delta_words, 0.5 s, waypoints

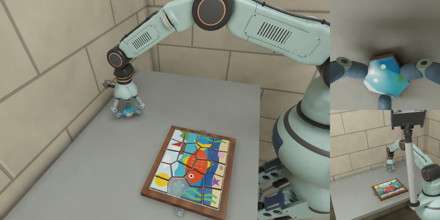R -184 563 677, -4 100 -4, 76 6 65, 45, tips 0 -32 135, 26 15 133, -25 14 133. Base. Camera 580, -3 64 77, 100 5 0

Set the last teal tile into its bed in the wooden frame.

R right 25 up 32 near 45 tipaway 1 ccw 27 close 15t500505498i494496497m506497497
